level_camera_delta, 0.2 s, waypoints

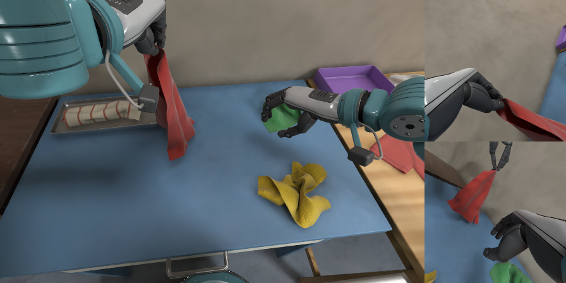R 141 340 291, -31 93 19, -65 -35 68, 34, tips 15 23 124, 21 71 125, 4 72 125. L -97 181 341, -6 79 61, -38 54 -75, 0, tips 14 -36 126, 21 -50 126, 4 -51 126. Base. Head -6 54. Camera 1263, 0 81 58, 100 0 0

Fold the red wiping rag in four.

R495497495504499504499t500500500i500500500m500500500 L500469488501500500500t503479493i499510496m500505497 B500500500 E501500
